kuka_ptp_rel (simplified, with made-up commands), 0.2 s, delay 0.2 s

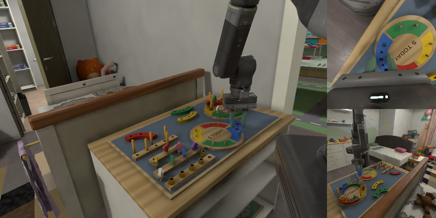R joints -35 60 98 1 22 23, 455 200 61, -1 0 -100, -20 98 0, 31. Torso joints 421. Base. Camera -276 232 439, 87 32 -39, 31 -95 -9

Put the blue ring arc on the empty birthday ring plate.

PTP_REL {A1 -0.03, A2 0.22, A3 -0.05, A4 0.00, A5 -0.17, A6 0.03}
GRIP(20.6)
